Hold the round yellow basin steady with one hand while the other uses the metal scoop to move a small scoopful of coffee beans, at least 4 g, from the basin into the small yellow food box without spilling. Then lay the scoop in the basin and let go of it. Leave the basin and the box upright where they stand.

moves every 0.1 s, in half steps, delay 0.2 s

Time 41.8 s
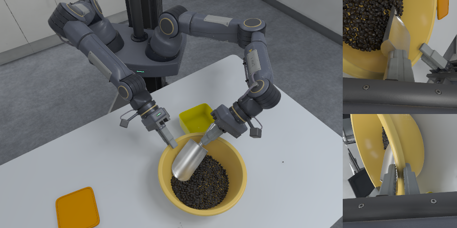C552 R500673352556557440462582542011e412612438 L522667353430567473430428502000e570633447

hold
hold
hold
hold
hold
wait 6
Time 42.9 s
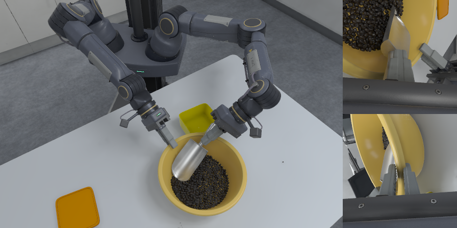C552 R500673352556557440462582542011e412612438 L522667353430567473430428502000e570633447

hold
hold
hold
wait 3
L500494503500500500540
L505474506500500500540
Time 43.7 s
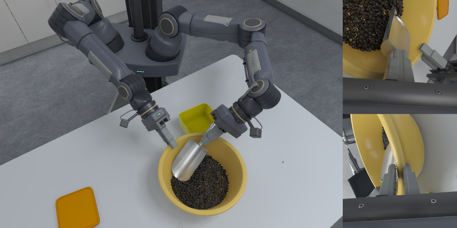C552 R500673352556557440462582542011e412612438 L522667353430567473430428502000e570633447

L513452510497502498540
L518444516488510489534
L519454524478520476500
L516468529471528466500
L513480530466532462500
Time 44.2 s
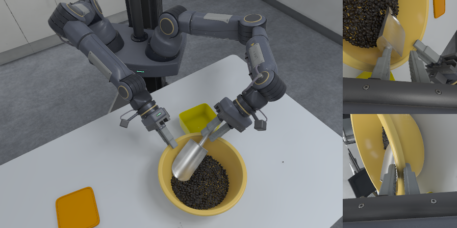C552 R500673352556557440462582542011e412612438 L525658356433569473427432510042e571626450

L513486530464534461500
L514486528464534461500
L511484528466534459500
L511486526468530463500
L510486523471526468500
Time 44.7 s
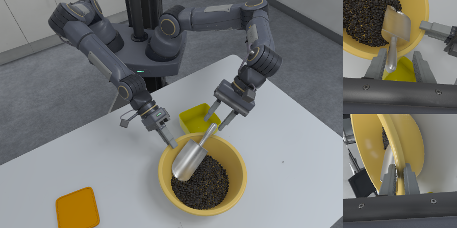C552 R500673352556557440462582542011e412612437 L530654363451580466418471550042e573618460

L507490518478520476500
L502494511488512486500
hold
hold
hold
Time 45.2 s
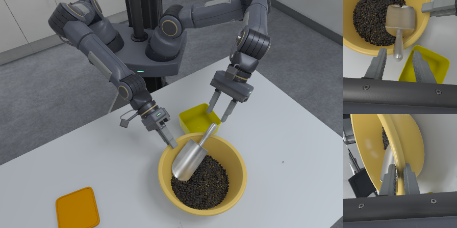C552 R500673352556557440462582542011e412612437 L532652367463583458426501567042e574615467

hold
hold
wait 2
L494516495
L490534490
L487542488
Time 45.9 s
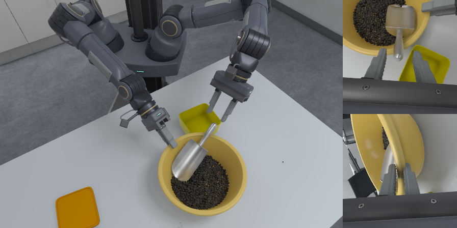C552 R500673352556557440462582542011e412612437 L531653367463583458426500567042e574615466

L487542488
L489534492
L490528493
L492526494
L494524495
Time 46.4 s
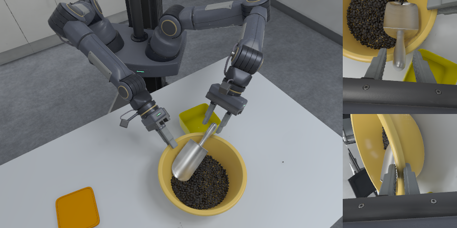C552 R500673352556557440462582542011e412612437 L529663363462583458426500567042e574619463

L494512498
L496502502
hold
hold
hold
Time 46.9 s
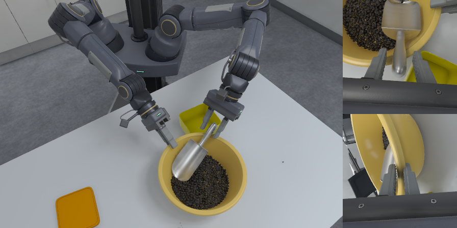C552 R500673352556557440462582542011e412612438 L528667362462583458426500567042e575621461

hold
hold
L500496500
hold
hold
hold
